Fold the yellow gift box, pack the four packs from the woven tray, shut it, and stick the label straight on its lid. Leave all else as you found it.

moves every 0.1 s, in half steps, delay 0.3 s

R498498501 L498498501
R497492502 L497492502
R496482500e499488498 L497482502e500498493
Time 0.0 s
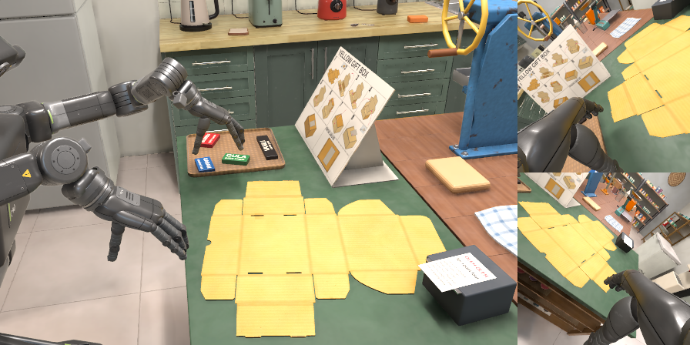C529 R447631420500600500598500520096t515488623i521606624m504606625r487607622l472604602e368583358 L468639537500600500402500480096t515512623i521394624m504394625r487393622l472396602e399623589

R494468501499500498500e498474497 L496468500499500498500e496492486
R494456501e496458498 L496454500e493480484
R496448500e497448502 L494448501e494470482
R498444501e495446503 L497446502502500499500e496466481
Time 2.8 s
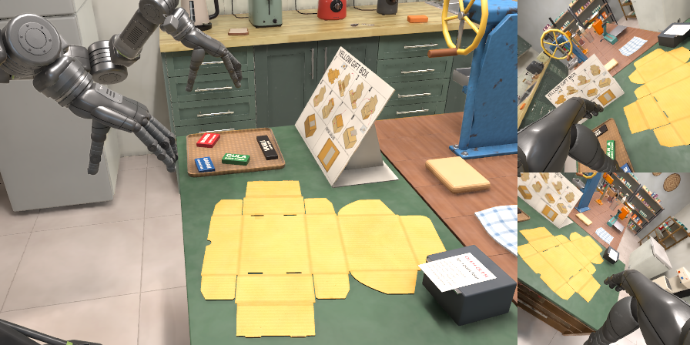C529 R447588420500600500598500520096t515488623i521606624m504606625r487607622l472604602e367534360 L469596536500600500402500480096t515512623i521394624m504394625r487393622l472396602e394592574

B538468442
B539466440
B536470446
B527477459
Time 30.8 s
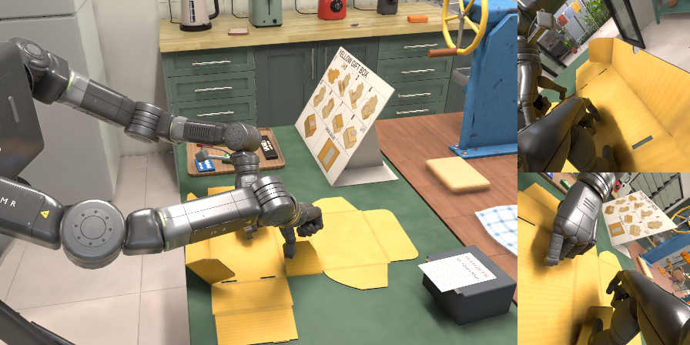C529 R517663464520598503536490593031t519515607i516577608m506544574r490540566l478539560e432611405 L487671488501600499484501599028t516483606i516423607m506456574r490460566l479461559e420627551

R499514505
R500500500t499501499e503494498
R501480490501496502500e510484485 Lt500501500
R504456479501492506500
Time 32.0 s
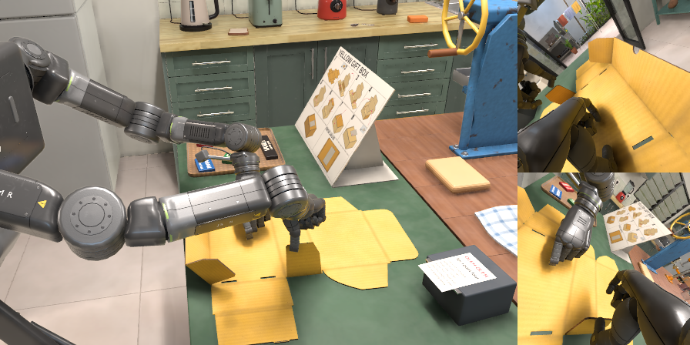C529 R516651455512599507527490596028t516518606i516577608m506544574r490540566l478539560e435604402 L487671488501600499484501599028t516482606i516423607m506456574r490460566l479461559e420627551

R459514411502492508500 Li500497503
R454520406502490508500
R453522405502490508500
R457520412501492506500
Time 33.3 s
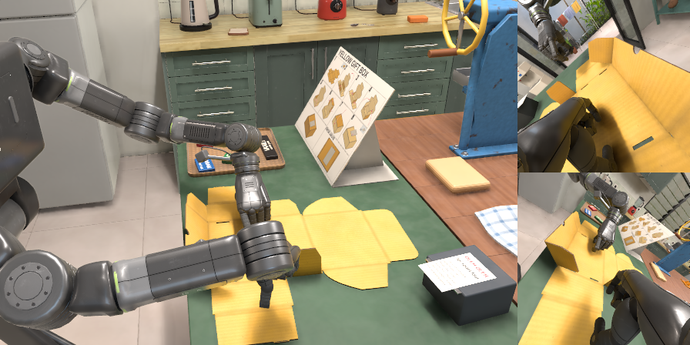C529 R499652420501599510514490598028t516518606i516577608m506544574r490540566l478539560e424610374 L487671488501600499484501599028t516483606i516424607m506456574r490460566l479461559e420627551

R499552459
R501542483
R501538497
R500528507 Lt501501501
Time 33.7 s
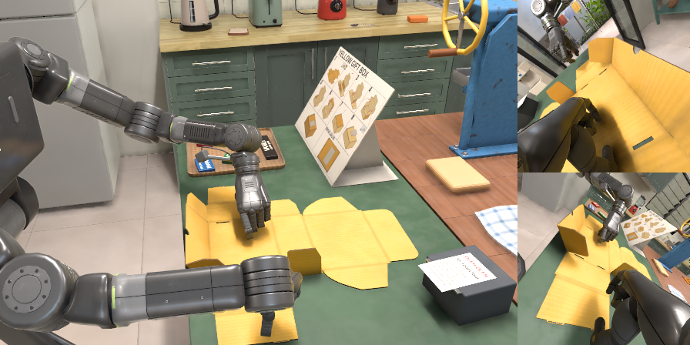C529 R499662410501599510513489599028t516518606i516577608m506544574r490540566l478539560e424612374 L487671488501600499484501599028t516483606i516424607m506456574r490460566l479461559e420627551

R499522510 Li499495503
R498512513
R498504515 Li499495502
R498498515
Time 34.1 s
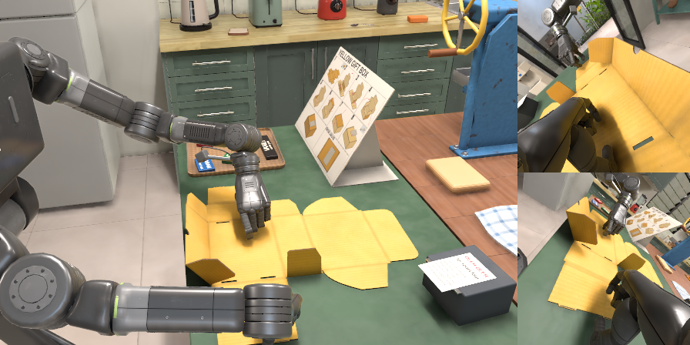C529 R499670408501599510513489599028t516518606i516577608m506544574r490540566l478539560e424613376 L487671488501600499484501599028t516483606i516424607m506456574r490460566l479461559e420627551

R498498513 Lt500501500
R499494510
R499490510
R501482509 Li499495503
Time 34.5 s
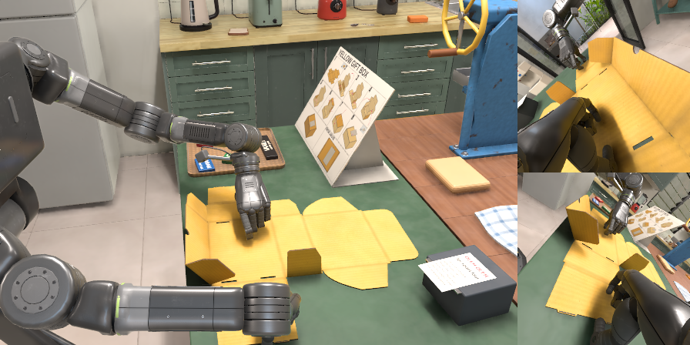C529 R499671410501599510513490599028t516517607i516577608m506544574r490540566l478539560e424614377 L487671488501600499484501599028t516483607i516424607m506456574r490460566l479461559e420627551

R499476510
R499468514t501503499e499490487
R499462517
R498458524t502504498
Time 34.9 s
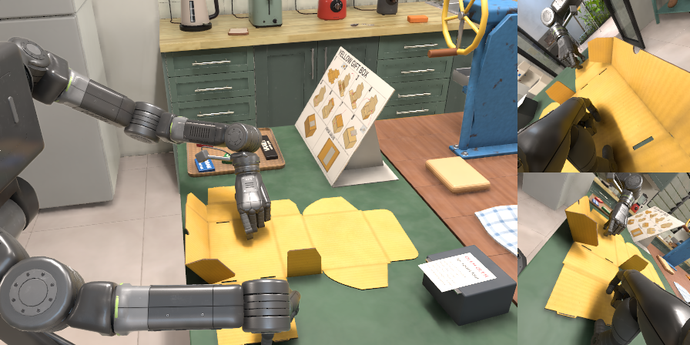C529 R499670411501599510513490599030t515516607i516577608m506544574r490540566l478539560e423614376 L487671488501600500484501599028t516483606i516424607m506456574r490460566l479461559e420627551

R496462528
R496464533
R496468537t502504498 Li499494503
R495474543
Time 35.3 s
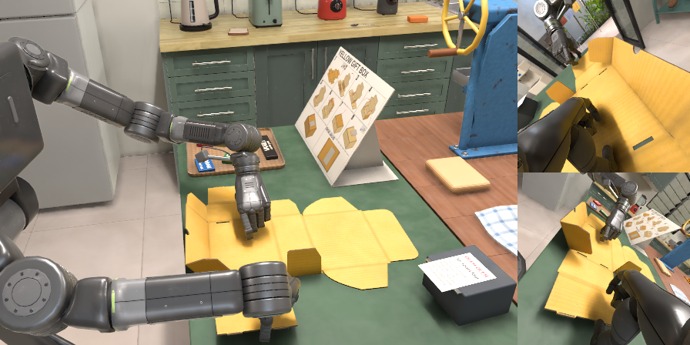C529 R499663412501600510513490599030t515515608i516577608m506544574r490540566l478539560e423612374 L487671488501600500484501599028t516483606i516424607m506456574r490460566l479461559e420627551

R493480544
R494488545t500501499
R494496545t500502500i500497500
R494508545t500503501i501495500
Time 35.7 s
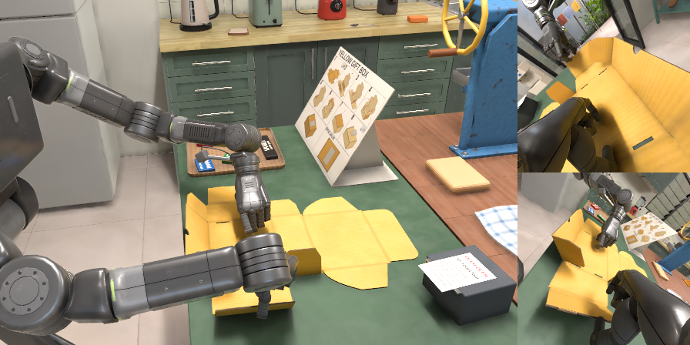C529 R498655418502600510513490599026t517519606i516577608m506544574r490540566l478539560e423611373 L487671488501600500484501599028t516483606i516424607m506456574r490460566l479461559e420627551

R494516541t499498501i501495500
R496518525500496500500i501495500
R500504507500494500500i500495500
R499500498498494501500i500495500
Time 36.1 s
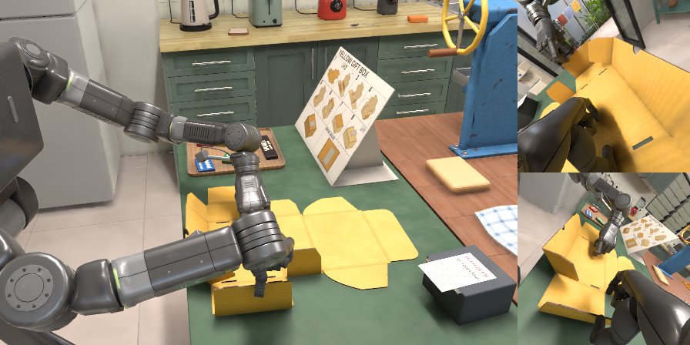C529 R497653427502599510513490599023t517521605i516574608m506544574r490540566l478539560e424612375 L487671488501600499484501599028t516482606i516423607m506456574r490460566l479461559e420627551

R500500496497494499500i500495500 Lt501502501
R501498497497492499500i501495500
R501498497497492499500i501495500 Li499495504
R499500498498496501500i501495500
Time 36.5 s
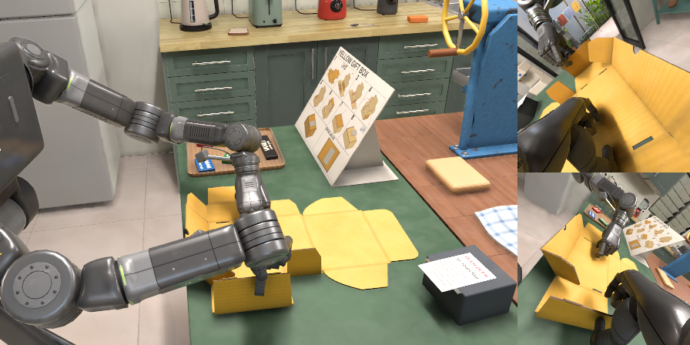C529 R496655429501600509510491599022t516518606i517568608m506544574r490540566l478539560e425613377 L487671488501600499484501599028t516482606i516423607m506456574r490460566l479461559e420627551

Ri500495500
R500500500i500495500
Ri501495500 Li499494503
Ri501495500
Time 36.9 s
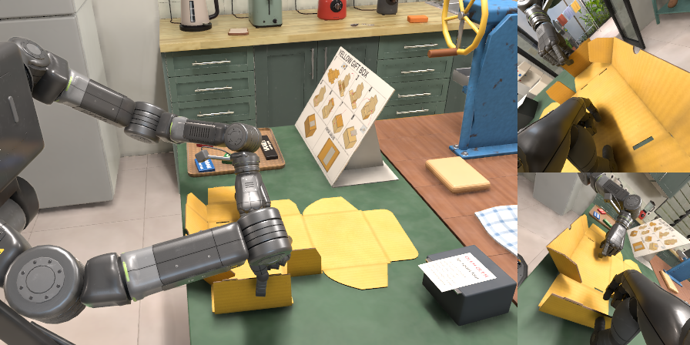C529 R496655429501600507505493600019t516518606i518562608m506543574r490540566l478539560e426612378 L487671488501600499484501599028t516483607i516424608m506456574r490460566l479461559e420627551

Ri501495500
Ri500495499
R502500499500496500500t500504500i500497498m500500499r500500499l501500499 Li499493503
R501500497497494499500t501513497i502491493m500500497r500500497l501500497
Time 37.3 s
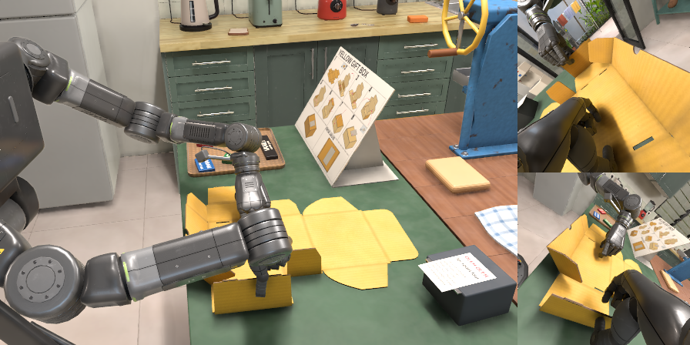C529 R496655429500600507505493600016t516518606i519556608m506543574r490540566l478539560e426612378 L487671488501600499484501599028t516483607i516424608m506456574r490460566l479461559e420627551

R501498497496494500500t502521494i504485488m500500497 Lt501501500
R501498497497494499500t502522492i504485488m500500497r500500497l501500497 Lt500501500
R501500497498494501500i502491493m500500497r500500497l501500498
R500500500498492501500t503524487i504482487m500500497r500500497l500500498
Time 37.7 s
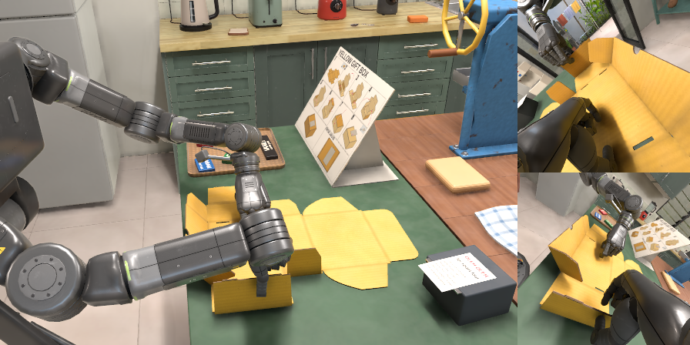C529 R496655428500600507503493600009t517522606i520550605m506543573r490540565l479539559e426611379 L487671488501600499484501599028t516483607i516424608m506456574r490460566l479461559e420627551

R500500500497492499500i504481485m500500497r500500497l500500498
R500492504497494499500t503522485m500500497r500500497l500500498
R498472515496498500500t503522483i505481482m500500497l500501498 Lt500501500
R495452531495500499500
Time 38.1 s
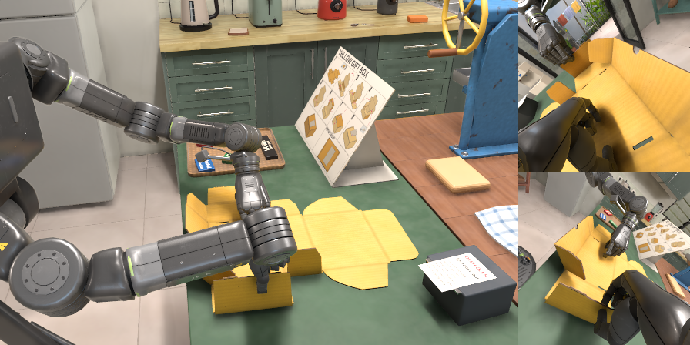C529 R496655427500600505498495600000t517532607i520547604m506544569r490540561l479539555e427610380 L487671488501600499484501599028t516483606i516424608m506456574r490460566l479461559e420627551

R494446541493500500500i505480480m500500497r500501498l500501498
R494450548490500499500
R493458555487500498500e516474519
R491466563486498497500i506479479m500501499r499501499l500501499
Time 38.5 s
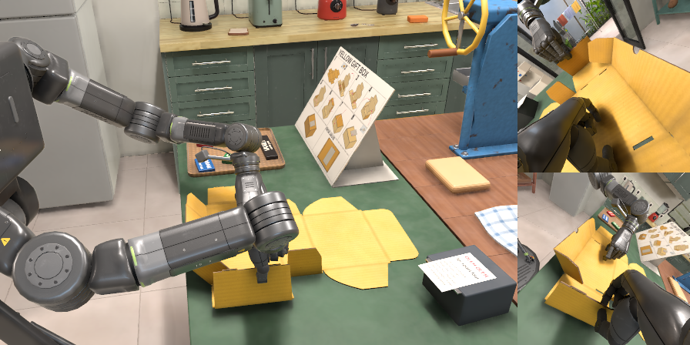C529 R496650429500600501495499600000t517533609i520547606m506544566r490540558l479540553e429608380 L487671488501600499484501599028t516483606i516424608m506456574r490460566l479461559e420627551

R491478568485498498500
R490488569486500499500
R490498569486500499500i506479478r500502499
R491508571485500498500
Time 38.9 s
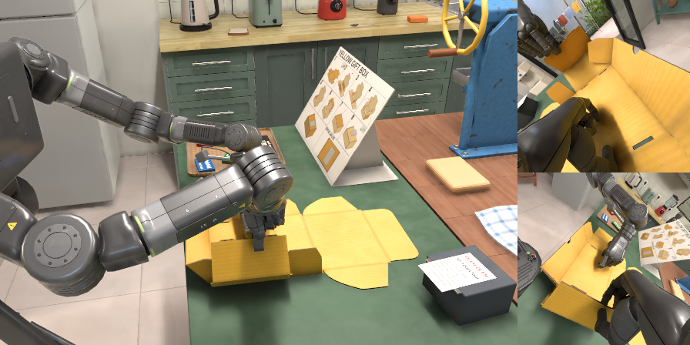C529 R495641439502600491496509600000t517533609i520547607m506544563r490541557l478541551e432602384 L487671488501600499484501599028t516483606i516424608m506456574r490460566l479461559e420627551

R490520569483498499500
R491532563486498499500
R492538561486500499500t503520485i506477477
R495534550487500498500t502514491i504482485 Li499494503
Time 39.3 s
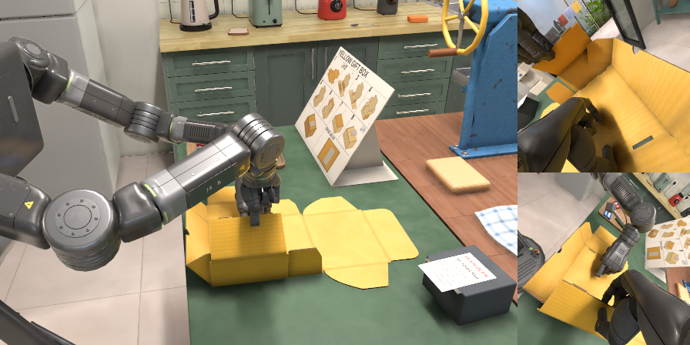C529 R493639453504598478496522598000t517533608i519549608m506545563r490543556l478542551e435599394 L487671488501600499484501599028t516482606i516423608m506456574r490460566l479461559e420627551

R497522527t501503499i501493497
R500512507t500499500i500498499
R502506499t500498500i500499499
R503502498501500502500t501498500 Lt500503501
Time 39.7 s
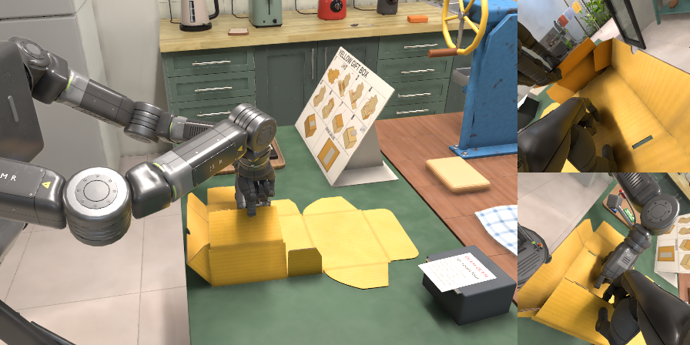C529 R491644465505594466497534594000t516534607i519551609m506545563r490543556l478542551e437598407 L487671488501600499484502599027t516482606i516423608m506456574r490460566l479461559e420627551

R502500499t501497500i500499499
Rt501494500i500506498m500500502r500499502l500499501
Rt501489500i499516497m500497504r500497503l501497503 Li499495503
Rt500485498i498521496m500499507r500498506l501498505
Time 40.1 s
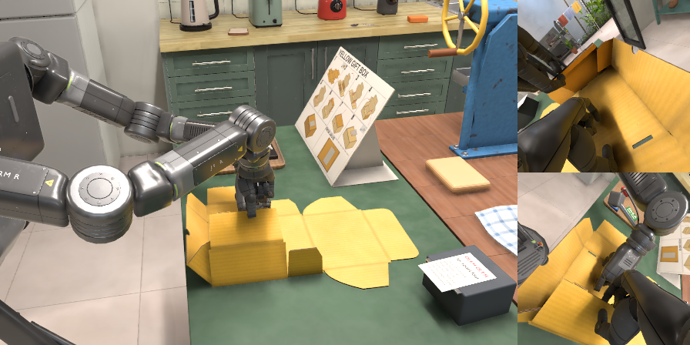C529 R491646466505594465496535594002t516531608i519553611m506545563r490543556l478542551e437599408 L487671488501600499484501599027t516482606i516423607m506456574r490460566l479461559e420627551

Rt499483501i498518499m500500506r500499504
Rt497484502i498509500m500501506l500500502 Lt500503500
Rt498489502m500500504r500500502l500500502
Rm500500503 Lt500504500
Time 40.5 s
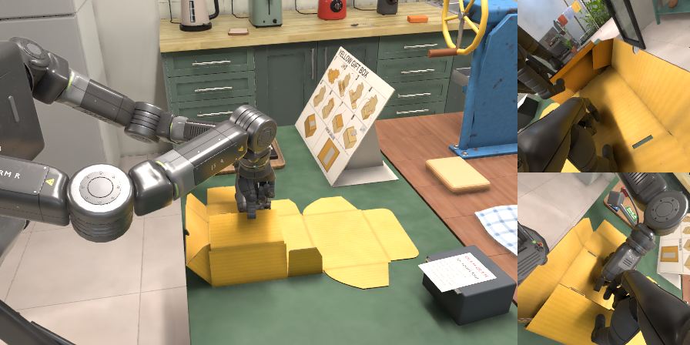C529 R491646466505594466496535594020t517520608i518567608m507543567r490540559l479539554e437598408 L487671488501600499484501599027t516482607i516423608m506456574r490460566l479461559e420627551

Rt500500501r500500502 Li499495503
R502494492505500501500t500502501r500500502l501500502
R503480473521500504500t500504501r500500502
R506466455535500505500t500505501r500500502
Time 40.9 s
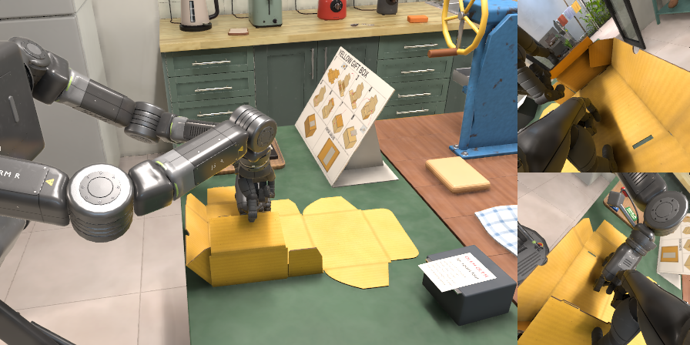C529 R491646466505594466496535594040t514504609i516576608m506543573r490540563l478539557e437598409 L487671488501600499484501599027t516482606i516423608m506456574r490460566l479461559e420627551

R507460445540500504500t500505501r500500502l500500501 Li499496502
R508460447539500507500t500504501e486512434
R507460449539500507500t501503500
R507460449541500506500
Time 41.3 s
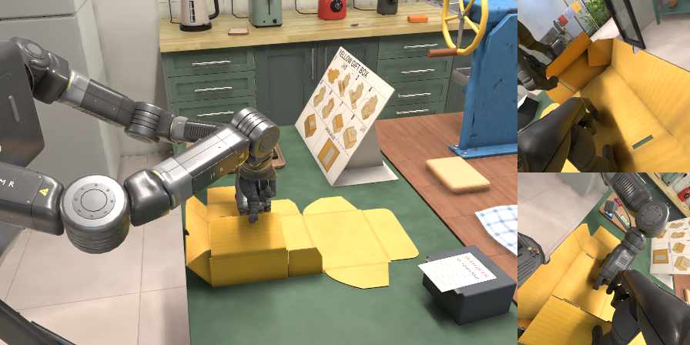C529 R492642462503598479496521598037t514508611i516576608m506544574r490540565l479539559e436601401 L487671488501600499484501599028t516482606i516423608m506456574r490460566l479461559e420627551

R505460450541500506500 Li499495503
R507464456534500506500
R504480475518500503500t500501499
R500494493505500501500t500502497
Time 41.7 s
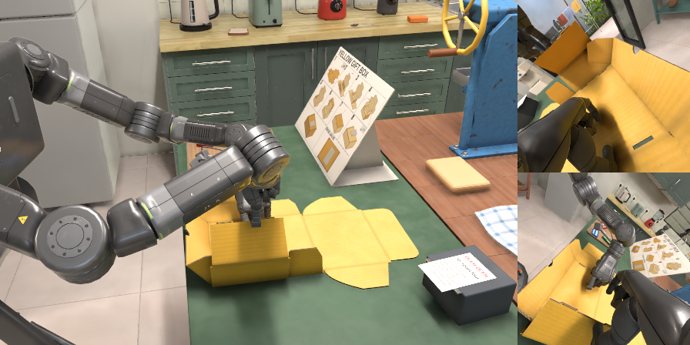C529 R493634452500600508495492600033t515512611i516576608m506544574r490540566l479539559e433604388 L487671488501600499484501599028t516483606i516423607m506456574r490460566l479461559e420627551

Rt501503496
R499500503500500500500t501504497
R500500500i500500501
Rt501499505i500505508m499500507 Lt499503500
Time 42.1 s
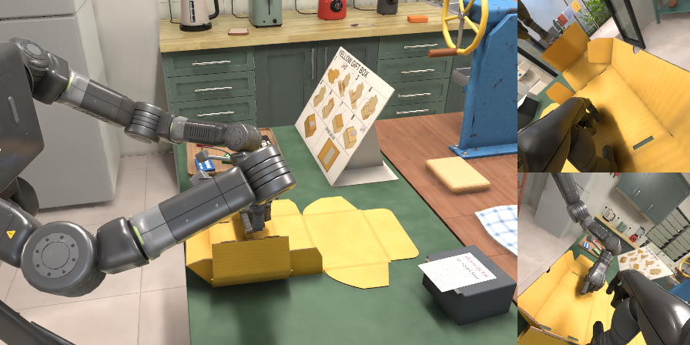C529 R494629446497597524496476597032t515513610i516576608m506544574r490540566l479539559e431605384 L487671488501600499484501599028t516483607i516424607m506456574r490460566l479461559e420627551

Rt503490513i502515515m499505525
R500498500t502480516i503523515m499530545
Rt497475510i506519508m497552541
Rt497483503i506509502m500550523
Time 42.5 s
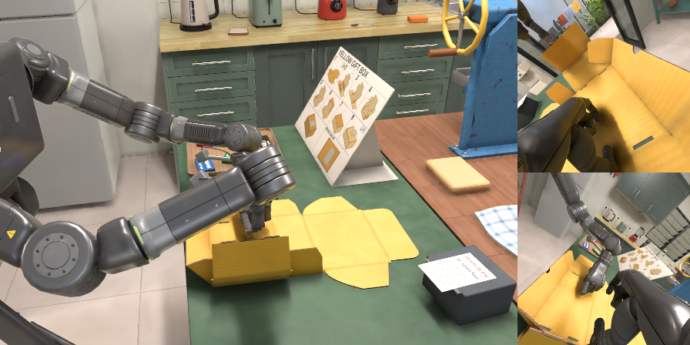C529 R494629447497597524496476597029t516516608i516578610m506543576r490540566l479539559e431605384 L487671488501600499484501599028t516483607i516424608m506456574r490460566l479461559e420627551

Rt498491499i505505499m504536506
hold
hold
Ri500501500
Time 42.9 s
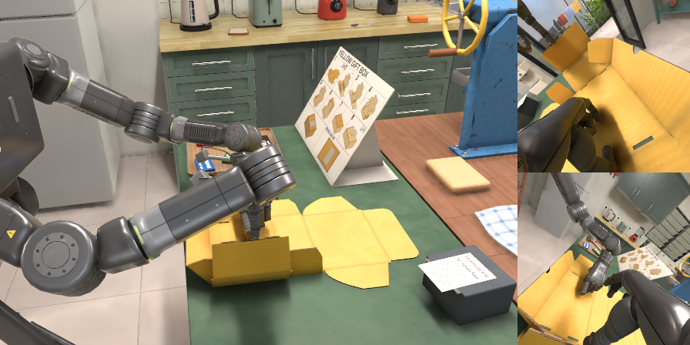C529 R494629447497597524496476597090t516491624i522602625m504589625r490540566l479539559e431605384 L487671488501600499484501599028t516483607i516424608m506456574r490460566l479461559e420627551

Rm500501500
R497498507498506501500t499509501i500491501m500496499 L494504506501498502500
R491496520495520503500t499515501i500485501m500490499 L495464515498494501500
R483494531492532502500t500514501m500488500 L504428526496490500500t500501500i499496502
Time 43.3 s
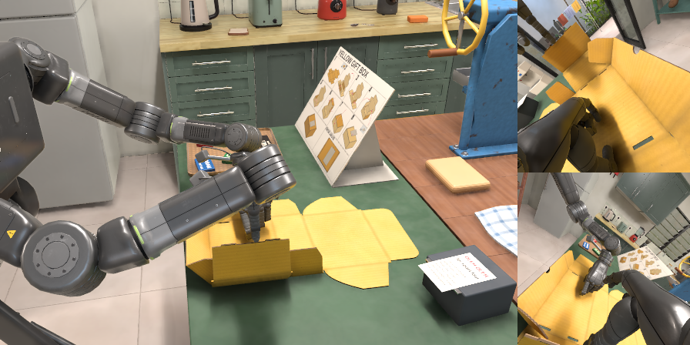C529 R494629447497597524496476597096t516488623i524606624m507606626r490540566l479539559e431605384 L487671488501600499483501599028t516483607i516424608m506456574r490460566l479461559e420627551

R478494534489536502500t500506500i500496500m500488500 L522420541493486497500t501498500i501502499
R479498531490538503500t500503500i500497500m500494500 L537448555493486497500t501498499i501504497
R483506531490538503500t500503500i500498500m499500500 L555480572495486499500i501504498
R487512529490538503500t500501500i500498500m500499500 L569496580493486500500
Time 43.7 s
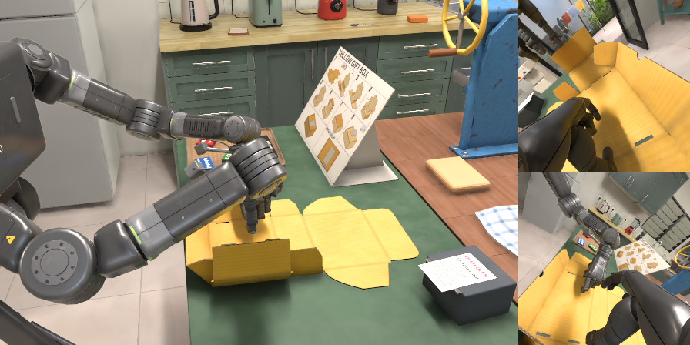C529 R493629450499598521509479597078t515502624i524592625m507597625r490540566l479539559e429607381 L488664490501600498479502598032t515485607i515419610m506456574r490460566l479461559e420625555

R489518525490536503500 L572502583492486498500
R488522523490538503500 L561502571493488497500
R487526522490538503500 L530500538
R489530521492538502500
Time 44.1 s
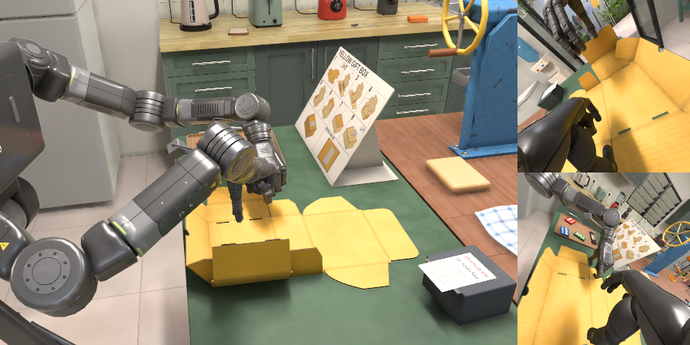C529 R489630457501599513535487593071t515505624i524590625m506592625r490540566l479539559e427610379 L499658504502600493469507595028t516483606i516423608m506456574r490460566l479461559e422621557

R488532519490536503500e501508513
R490538515490534503500
R494548513492528502500
R496562509496518500500 L499498498
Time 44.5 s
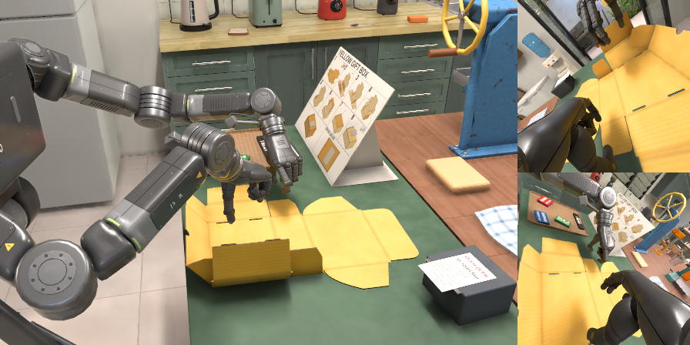C529 R488636461501600506560495580070t515504624i524590625m507590625r490540566l479539559e427612381 L508658514504599490465511593028t516483606i516423608m506456574r490460566l479461559e425618556

R497574502
R497582499500502500500 L499506503
R496586498 L501528513
R497574499 L502544520
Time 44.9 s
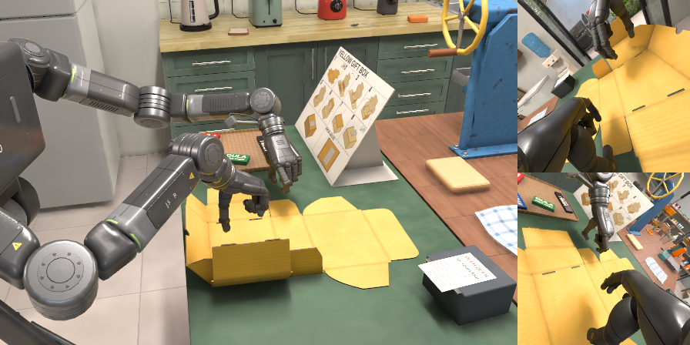C529 R486646464500600500575500567070t515504624i524590625m507590625r490540566l479539559e426616384 L507659514504599490464511593028t516483606i516423608m506456574r490460566l479461559e425618556

R497554499 L500546512
R499536498 L499536498
R498528497 L498528492
R496536493m500501501 L499520491
